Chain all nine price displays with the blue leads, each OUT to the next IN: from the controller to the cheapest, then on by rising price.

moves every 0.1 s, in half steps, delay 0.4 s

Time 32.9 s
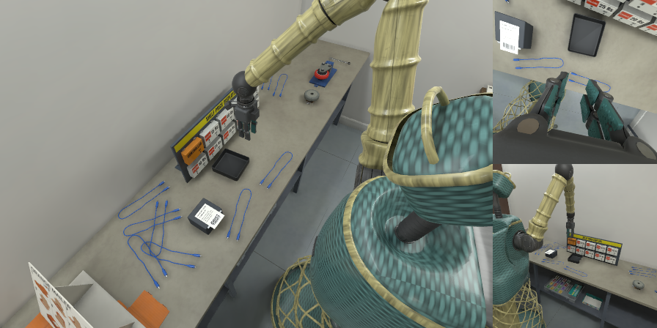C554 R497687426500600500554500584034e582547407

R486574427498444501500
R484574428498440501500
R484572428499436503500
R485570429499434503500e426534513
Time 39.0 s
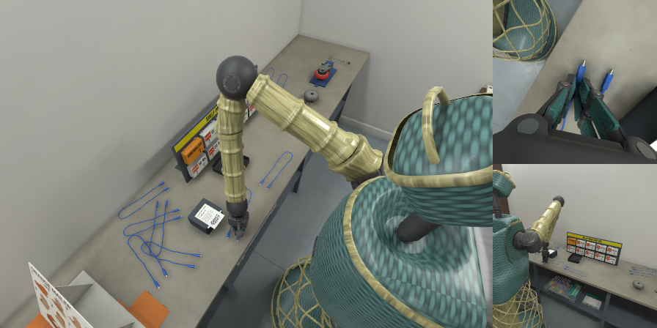C554 R484772356499600495403500525011e491601397

R497406502502512499500e574424525
R498404508499514498500e589444581
R496390512499518498500e607448603
R496376509499522498500e618450597
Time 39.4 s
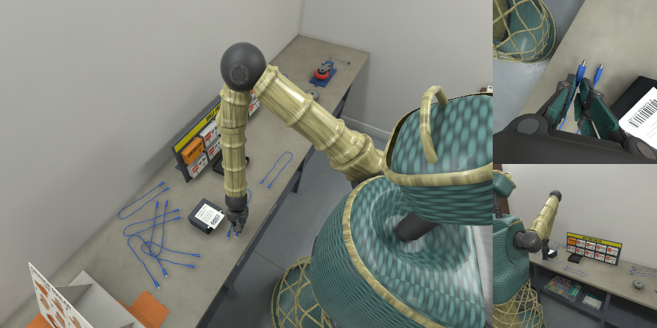C554 R484759356498600494404499528011e497589390

R494372506500524500500e620452577
R493372507500526500500e615456559
R491374512501528497500e611460545
R491374512499528498500e607470545
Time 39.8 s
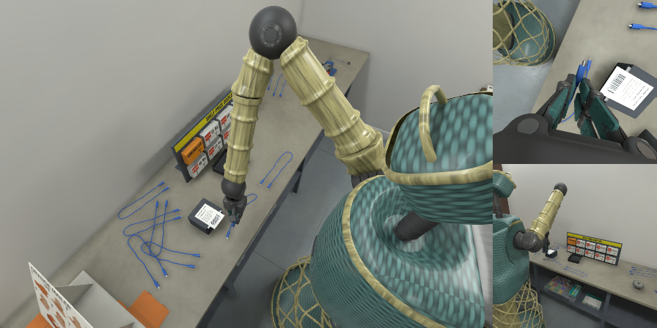C554 R483737358497600495408500540011e515574401

R492374510500530500500e601476539
R491374512502532499500e594474520
R489376516502532499500e588472505
R481378523500532500500e579474499
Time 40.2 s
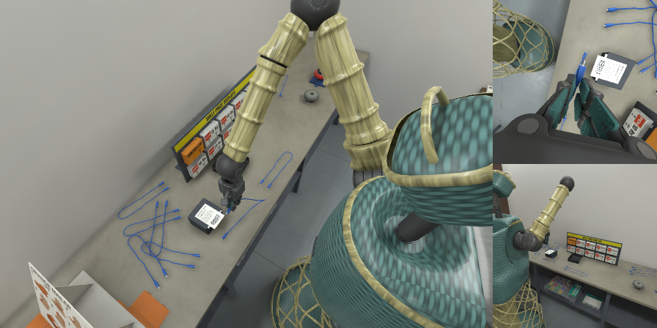C554 R481709360497600495418500557011e541564414

R472386538500534500500e564480498
R460398557501534497500e548488499
R448420576502536499500e526496501
R439442591502536499500
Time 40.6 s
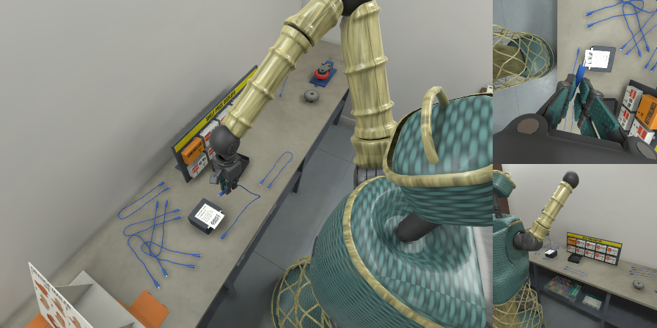C554 R479683363495600496433500574011e562558419

R433466602502536499500
R430484604503536501500
R429496606503536501500e465512505
R429506606503534501500e459518509
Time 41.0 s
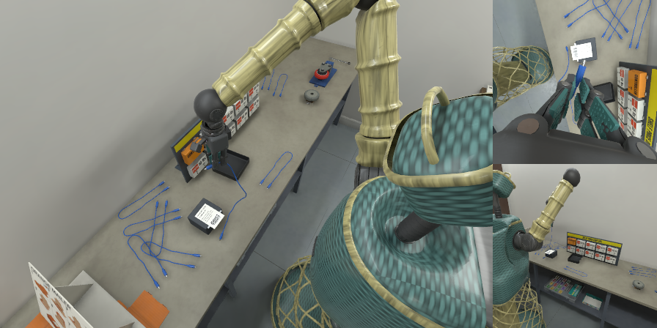C554 R471663376495600497453500589011e573555420

R434522606503534501500e450520510
R438542599503534501500
R451572581503534501500
R469598561504534502500
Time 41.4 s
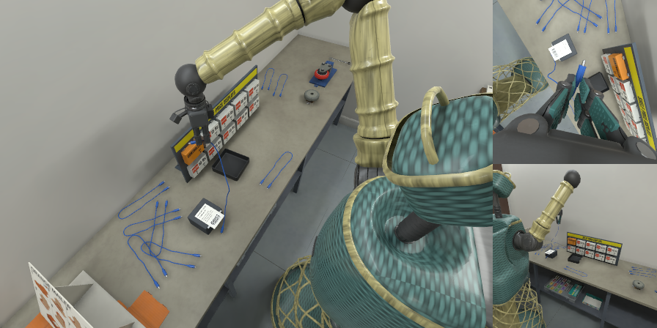C554 R456659398495600498478501598011e569557421

R488616533504532502500e448524499
R505624511501532502500e445520491
R516628495501530502500e440510471
R519626489503528501500e435510467
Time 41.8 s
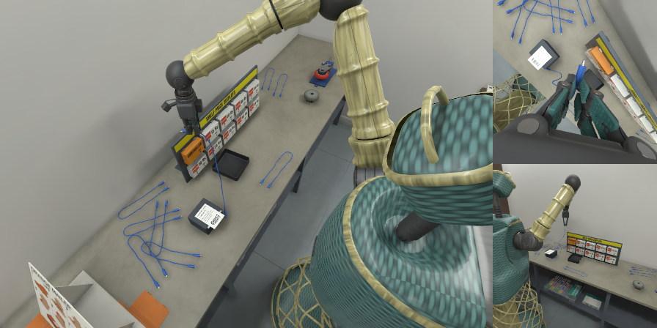C554 R445671418496600499503501600011e557562423

R520624483502528499500
R518624487500526500500
R515626491501524502500
R512626493501522502500
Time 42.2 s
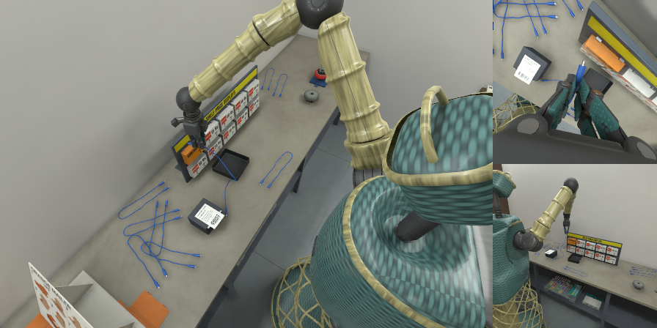C554 R446697420495600501525500597011e545566421

R506624494500520500500e417558487
R500622500500518500500e421568494
R494616506501514502500
R493602507501508502500
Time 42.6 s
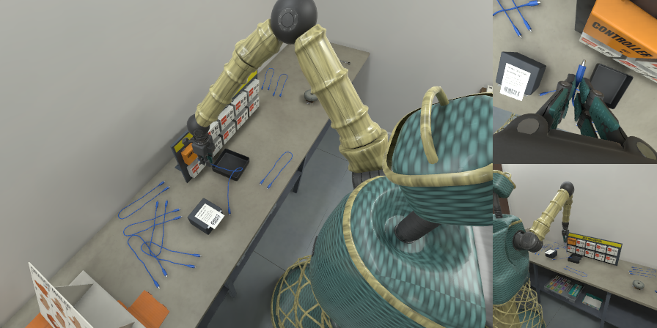C554 R449724417495600503544500590011e529572415

R489580505
R489558505
R493538504
R495520503
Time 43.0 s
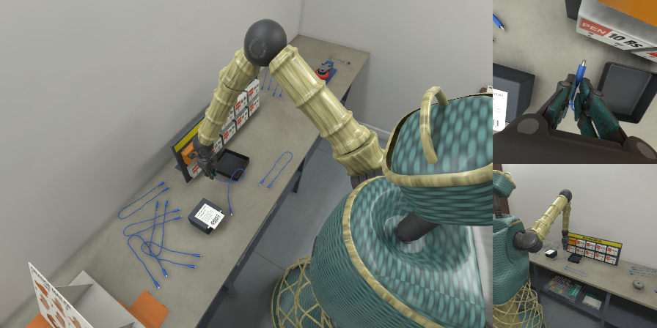C554 R449750418496600503554500584011e512586412

R498508501
R502500499
hold
hold
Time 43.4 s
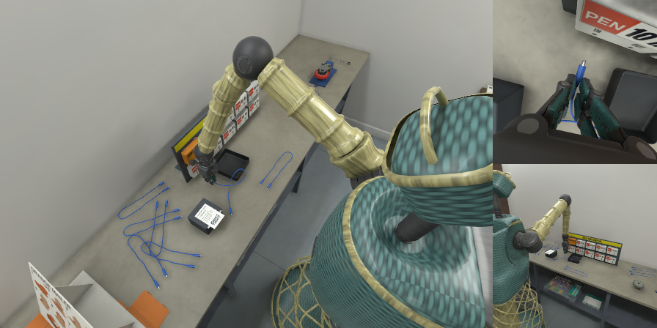C554 R447762419496600503555500584011e503597412

hold
R498502504
R494502509500502500500
R487502513
R479500515
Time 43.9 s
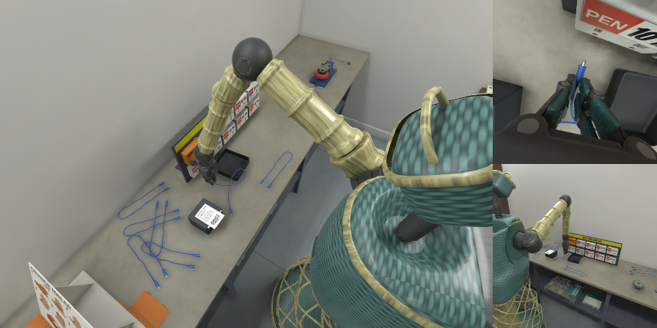C554 R447762419496600503555499584011e502597412

R474500516
R474500516
R480498512
R485498507
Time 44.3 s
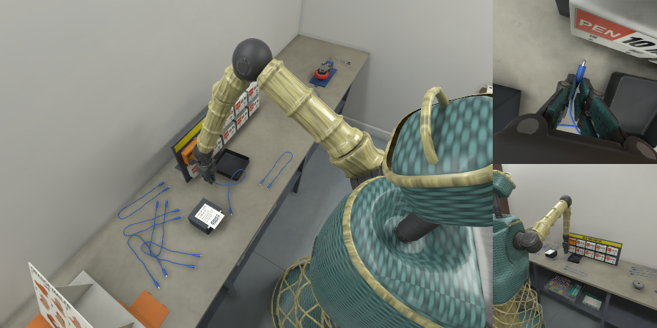C554 R445762422496600503555499583011e502599413

R490498506
R490500506e505508516
R486500508e506510517
R484500512e502508511
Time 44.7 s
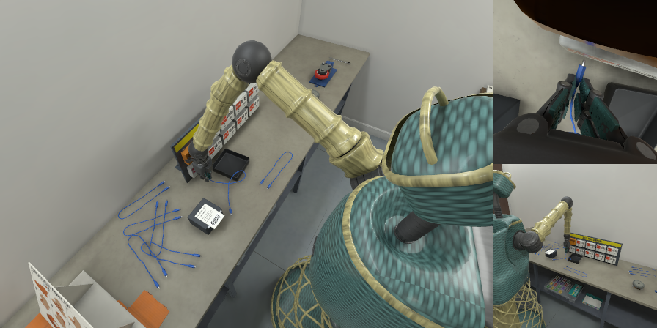C554 R440762425496600503555500583011e502601416

R485498509e499506503
R485498509e497504499
Re498500497
hold
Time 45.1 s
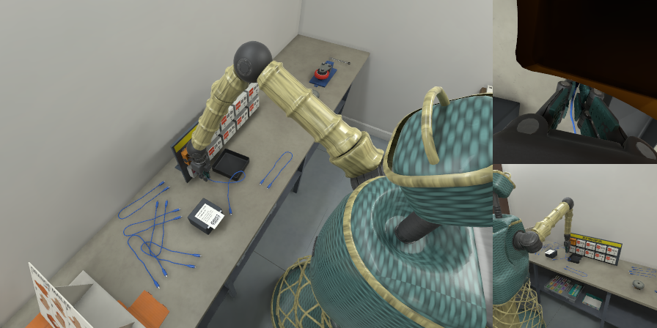C554 R438763426496600503555500584011e503603418

hold
R494498506
R497498502500500500515
hold
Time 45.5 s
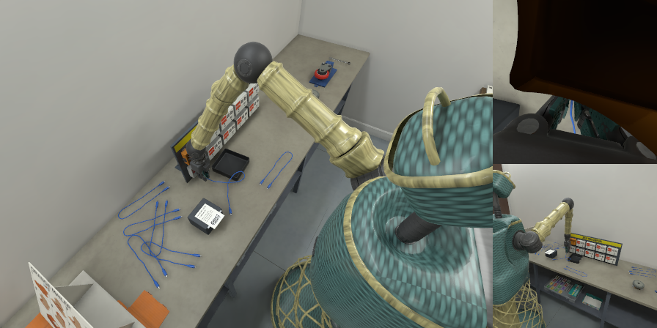C554 R437763426496600503555500583011e503604419

hold
hold
hold
hold
R503488498
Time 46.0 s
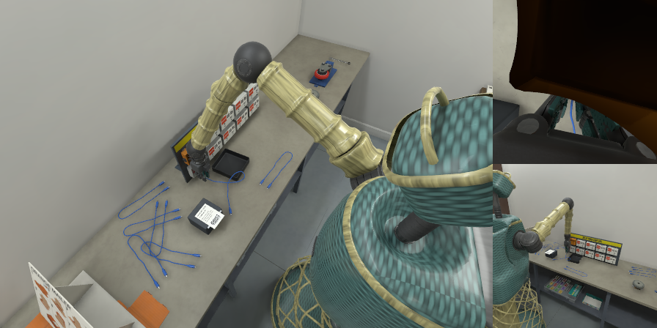C554 R437763426495600504555500583024e503603418

R510478494
R524460485
R534442479
R542418472
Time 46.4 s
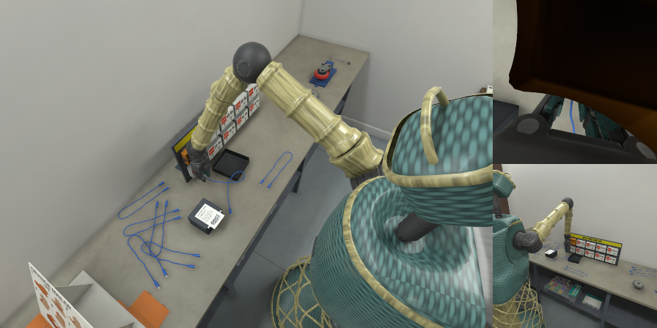C554 R437763426495600504555499583026e502603418

R545402470
R543390474
R537384480
R527380483e584422491
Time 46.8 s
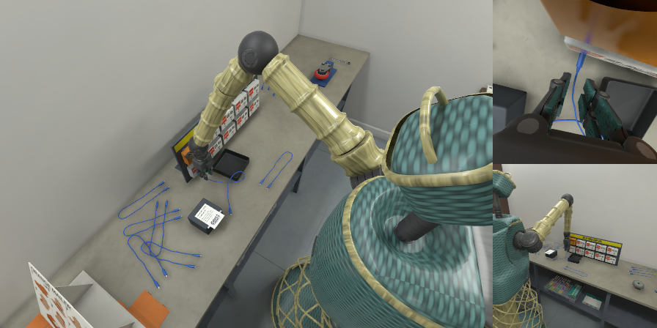C554 R443753423495600503555500583026e507595416

R519378486e584430496
R512378493e581440495
R507382496e577448495
R503394498e567460494
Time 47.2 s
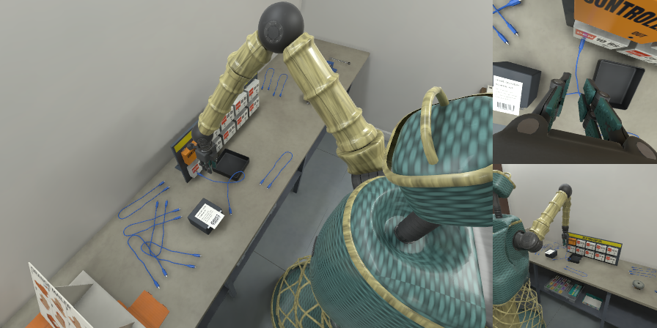C554 R451729418495600503555500584026e521576411

R500406500e555468494
R499426498e542478496
R497442499
R498462501
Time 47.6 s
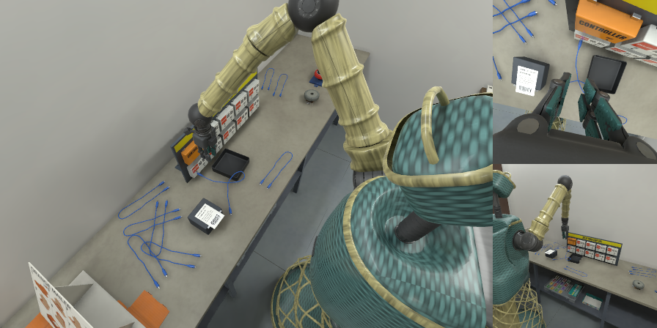C554 R454704416495600503555500584026e539562410

R500476500
R499490498
hold
hold
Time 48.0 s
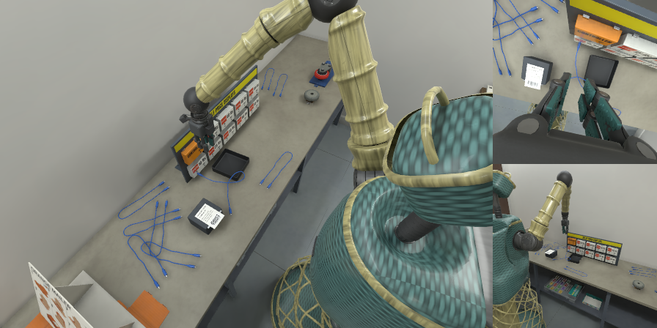C554 R454689416495600503555500584026e549557409

hold
B500500499
B500500489
B500500472
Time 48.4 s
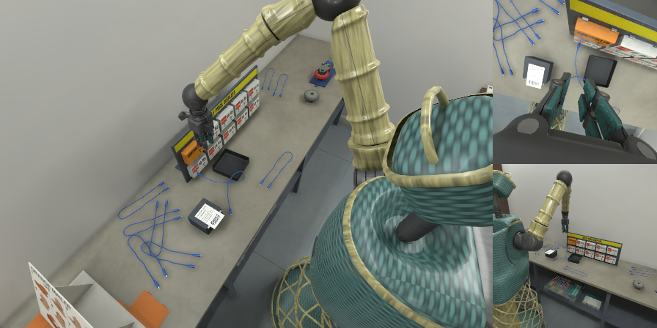C554 R453687416496600503555500584026e550556408

R504498502 B500500456
R508498504 B500500449
B500500452
R499500498500502500500 B500500465
B500500484
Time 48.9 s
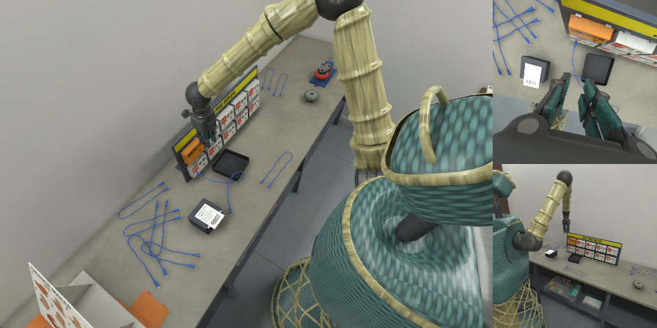C554 R458687421496600503558499582026e554556410

R492500494
R495500494
hold
R503498500500498500500
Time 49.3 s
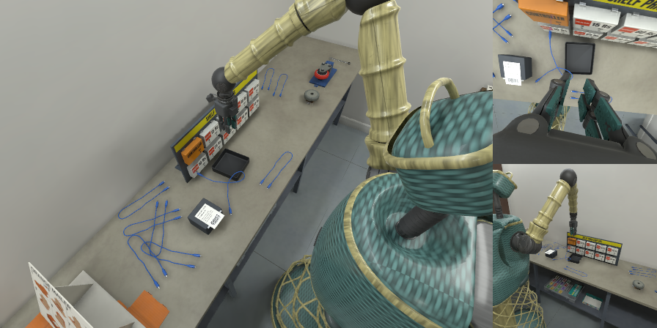C554 R478687439496600503569500573026e571556414

hold
hold
hold
R506508498500496500508
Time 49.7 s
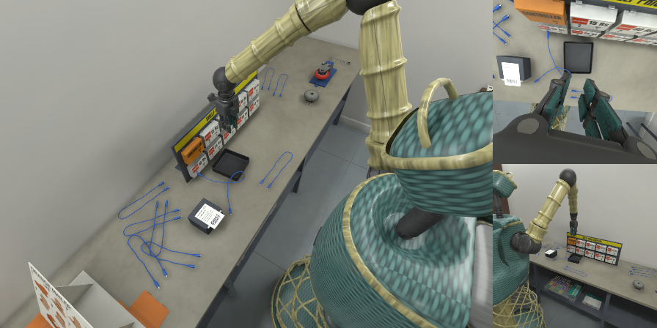C554 R477687439496600504569500572026e571556414

R512518495500492500500
R522536491500484500500
R532550488500474500500
R545566484500460500500
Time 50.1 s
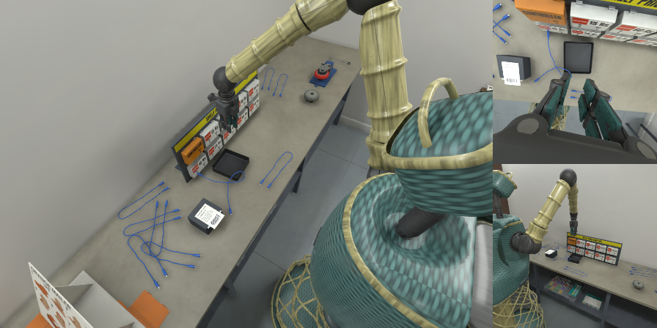C554 R477687439496600504569500573026e571556414

R549576483500448500500e518528551
R551580482500442500500e518536556
R551580482500438500500
R549578480500434500500
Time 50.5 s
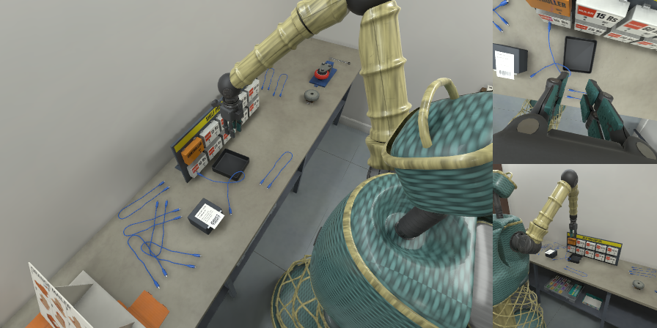C554 R482694437496600503559500581034e572557417

R548574482500434500500
R548574482499434499500
R548576482499434499500e507548553
R548578482500434500500e502550551
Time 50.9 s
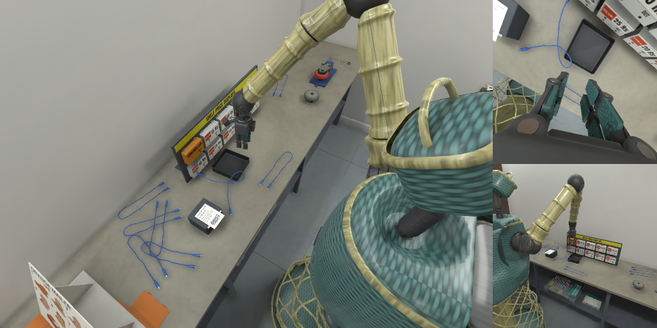C554 R493711433495600501521500598034e576564428

R551578482500434500500e495548542
R552578481499438499500
R551578479499444499500
R545574482500454500500
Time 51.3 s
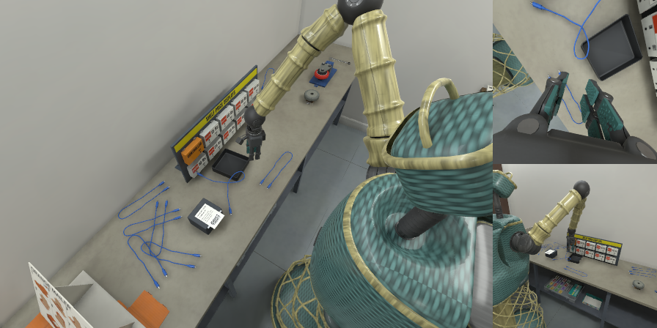C554 R503727429495600498471500596034e577574439

R542568484500464500500e458530510
R535554485500476500500e463526506
R529542488500488500500
R519528491
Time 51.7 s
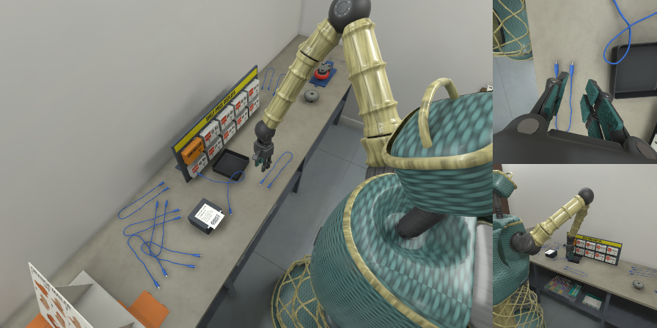C554 R514745425496600496431500573034e574584446

R512518495
hold
R501502499
hold
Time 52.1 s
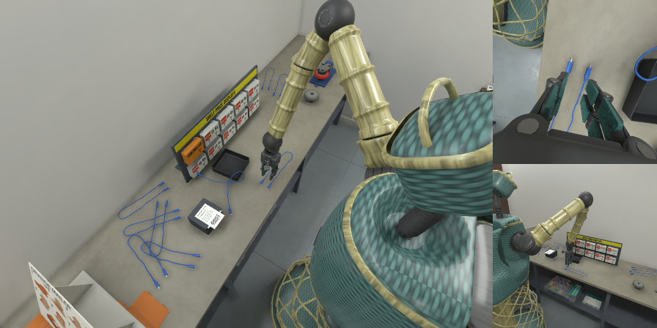C554 R522757422497600495418500558034e565589447

hold
hold
R500498500
hold
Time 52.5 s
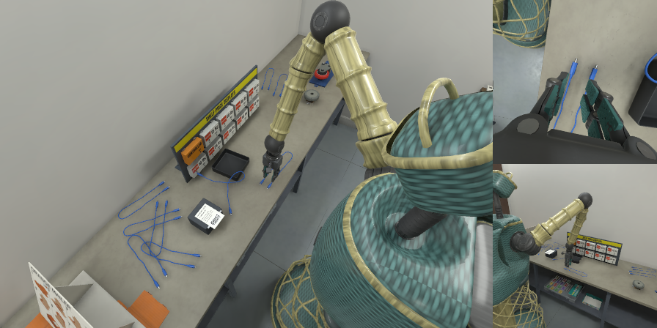C554 R523759421497600495419500558034e562590447

hold
R501506499500500500489
R506516498
R510532496
R512542495
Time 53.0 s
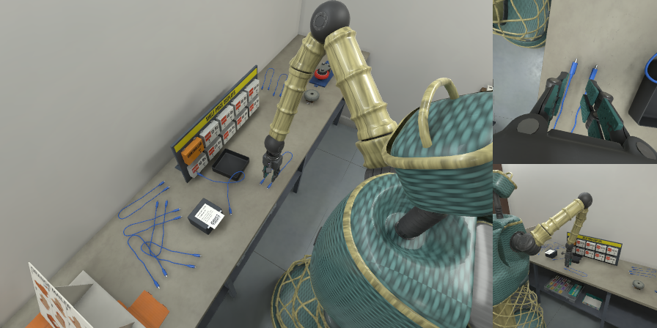C554 R523759421497600495419500558034e562590447

R509544495
R504538496
R503526497
R501516499
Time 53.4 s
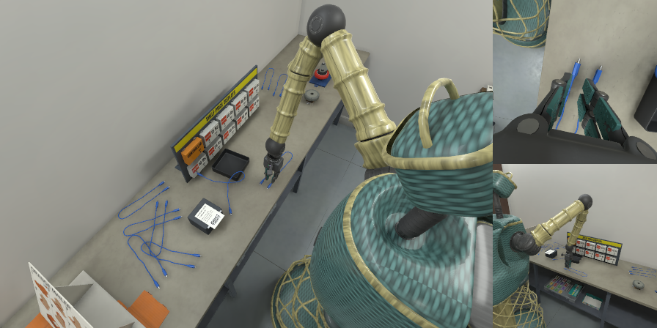C554 R525764421497600495419500558023e560593448

R500508500
R499504501
R500504500
R499504499500500500490
